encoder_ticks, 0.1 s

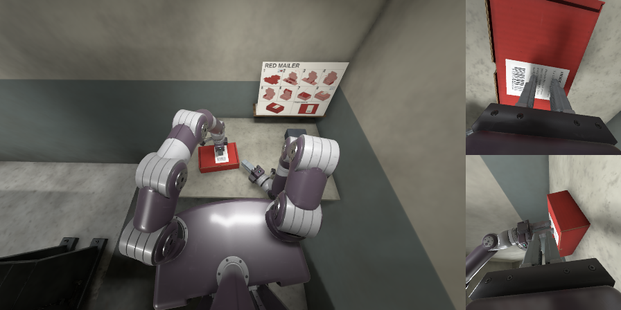R joints 22 50 81 72 -54 -98 -107, 381 -137 113, 85 52 -10, -9 -3 -100, 12. L joints -24 56 24 66 -1 32 -66, 499 -14 82, 4 0 -100, 100 -1 4, 30. Torso joints 799. Base. Camera -2 -24 861, 51 -7 -86, -14 -99 -1
2301,2612,2966,2872,1435,939,828,12,1776,2689,2317,2794,2042,2416,1294,30,799,0,0,2048

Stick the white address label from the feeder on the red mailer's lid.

2303,2611,2966,2873,1433,938,827,12,1771,2652,2334,2830,2038,2396,1302,30,799,0,0,2048
